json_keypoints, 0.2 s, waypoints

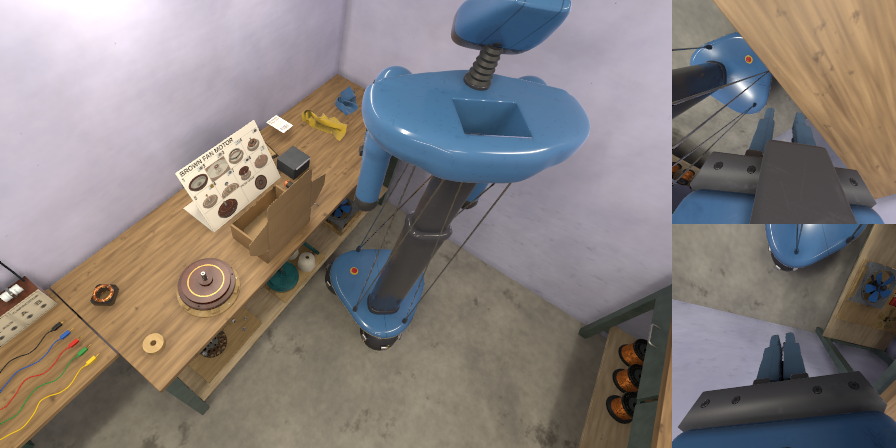R 315 -312 96, 0 0 -100, 25 97 0, 8. L 307 175 112, 1 0 -100, 100 4 1, 29. Base. Camera -871 530 1380, 55 -13 -83, -6 -99 11
{"right": {"points": [315.2, -311.3, 215.8, 311.7, -325.1, 95.9, 318.6, -298.1, 95.8]}, "left": {"points": [306.1, 175.3, 232.4, 331.2, 175.8, 112.5, 282.7, 174.0, 112.2]}, "base": [0.0, 0.0, 0.000]}

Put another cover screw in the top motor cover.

{"right": {"points": [300.9, -264.7, 216.7, 298.4, -273.7, 96.6, 303.4, -254.3, 96.7]}, "left": {"points": [325.5, 222.5, 232.5, 344.5, 223.2, 112.6, 307.8, 224.0, 112.4]}}
